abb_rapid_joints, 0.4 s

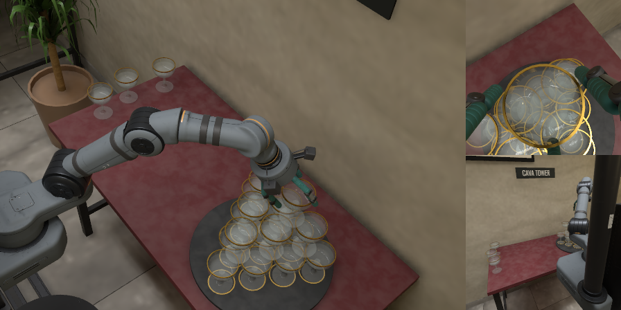R joints 4 44 40 51 -6 73 100, 653 -401 349, 47 -20 -86, 8 -96 27, 98. Torso joints 712. Base. Camera -74 -862 1416, 48 46 -75, 76 -65 8
MoveAbsJ [4.3,43.5,39.7,50.7,-6.4,72.9,100.0], vmax, fine, tool0;
g_MoveTo 98.3;
Set_torso [712.5];
Set_base [0.0,0.0,0.0];

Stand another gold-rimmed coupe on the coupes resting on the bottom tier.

MoveAbsJ [2.9,45.7,34.0,54.0,-7.3,75.8,98.8], vmax, fine, tool0;
Set_base [0.0,0.2,0.0];
